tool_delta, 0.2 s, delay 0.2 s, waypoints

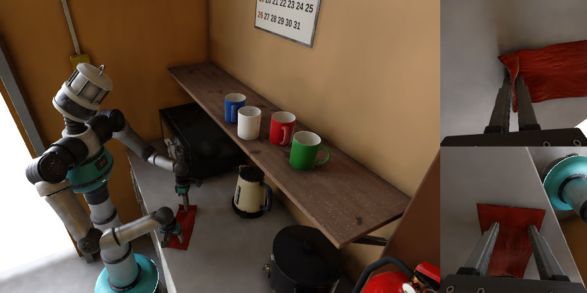R -196 1039 773, 6 97 25, -99 1 17, 49. L -163 1039 966, 7 99 -12, -14 -11 -98, 9. Camera 1055, 0 57 82, 100 0 0

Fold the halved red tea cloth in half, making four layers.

R500500501500500500501 L500504494500500500495
